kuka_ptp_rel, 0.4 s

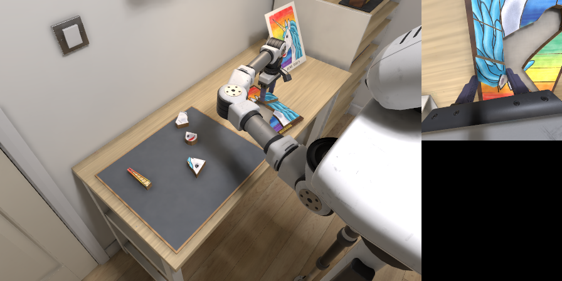R joints 7 92 91 76 88 90 93, 670 -433 51, 0 0 -100, -6 100 0, 62. Torso joints 530. Base. Camera 188 458 842, 45 -49 -74, -74 -67 0

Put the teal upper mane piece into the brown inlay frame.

PTP_REL {A1 -0.48, A2 -0.47, A3 0.16, A4 0.54, A5 0.23, A6 -0.61, A7 -0.05}
GRIP(52.5)
